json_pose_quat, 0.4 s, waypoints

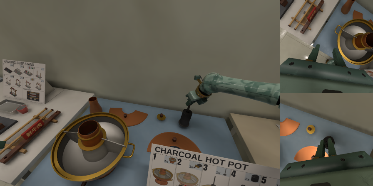R 570 -442 192, 41 2 -91, 5 -100 1, 12. L 447 337 324, 46 -8 -88, -18 -98 0, 44. Base. Head -16 36. Camera 153 -25 642, 78 -22 -59, -28 -96 0
{"right": {"position": [0.570, -0.442, 0.192], "rotation": [0.002, -0.977, -0.028, -0.212], "gripper": 0.012}, "left": {"position": [0.447, 0.337, 0.324], "rotation": [0.022, 0.966, -0.086, 0.241], "gripper": 0.044}, "base": [0.000, 0.000, 0.000], "head": [-0.280, 0.630]}

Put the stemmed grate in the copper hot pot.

{"right": {"position": [0.547, -0.308, 0.278], "rotation": [0.047, -0.950, -0.232, -0.204], "gripper": 0.000}, "left": {"position": [0.447, 0.337, 0.323]}, "head": [-0.280, 0.633]}
